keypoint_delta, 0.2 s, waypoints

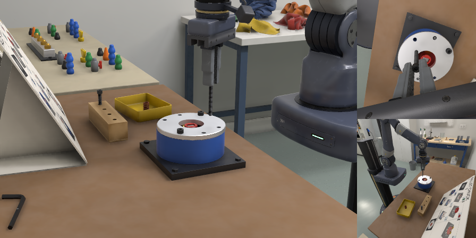R 65 297 1108, 0 100 0, -52 0 -85, 11. Base. Camera 1329, 0 33 95, 100 0 0

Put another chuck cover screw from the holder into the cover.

R518504486492500492509500508 B500500500
